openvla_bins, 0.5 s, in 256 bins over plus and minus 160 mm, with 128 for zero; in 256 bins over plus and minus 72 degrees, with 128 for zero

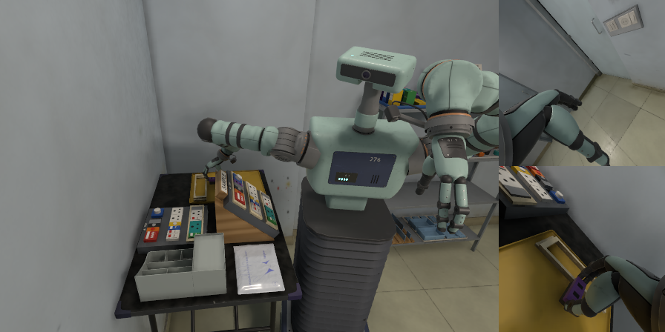R -177 59 1431, -1 88 47, -99 5 -11, 39, tips 13 13 105, 17 65 105, 3 66 105. L 299 66 476, -1 88 47, 12 -47 88, 81, tips 13 10 103, 18 -89 104, 3 -90 105. Base. Camera 783, 1 -88 -47

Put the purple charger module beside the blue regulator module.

103 82 61 128 128 128 79 128 128 128 128 128 128 128 128 128 128 128 128 128 128 128 255 128 128 128 128 128 128 128 128 128 128 128 128
